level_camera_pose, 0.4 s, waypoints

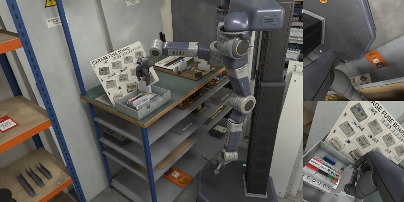R -106 605 1279, 0 100 0, -71 0 70, 25, tips 15 18 124, 16 73 125, 7 45 63, -10 43 56, -22 42 51. L 232 1104 1115, -59 38 72, -49 -87 5, 96, tips 15 12 123, 21 -106 124, 4 -106 125, -13 -107 122, -28 -104 102. Base. Camera 1616, -5 50 87, 99 10 0
R473651570500600500429500570025t500500500i500500500m500500500r500500500l500500500 L558776529441538572451413505096t500500500i500500500m500500500r500500500l500500500 B500500500

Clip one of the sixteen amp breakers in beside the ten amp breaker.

R473664570501600500430500571010t503517497i502484496m500499501
